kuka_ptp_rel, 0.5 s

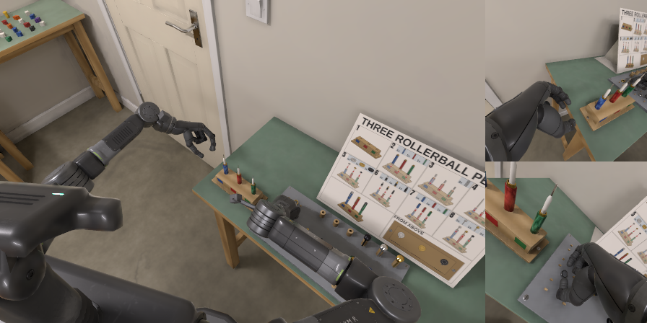R joints 57 48 -73 121 26 -89 85, 458 -196 2, 0 0 -100, 96 -29 0, 15, tips 17 25 107, 17 68 108, 7 44 74, -10 40 66, -21 39 59. L joints 67 24 -54 51 104 -64 -11, 614 89 59, -37 -56 -74, -84 55 1, 30, tips 15 -25 124, 23 -69 125, 6 -69 125, -10 -40 66, -21 -39 60. Torso joints 244. Base. Camera 17 -259 868, 57 21 -79, 29 -96 -5

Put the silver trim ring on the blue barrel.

R: PTP_REL {A1 -0.50, A2 -0.09, A3 -0.20, A4 -0.40, A5 -0.59, A6 0.51, A7 0.10}
R: GRIP(8.6)
R: SET_thumb({thumb_x 0.6, thumb_y 5.6, thumb_z -1.0})
R: SET_index({index_x 1.4, index_y -5.6, index_z 0.1})
L: GRIP(30.2)
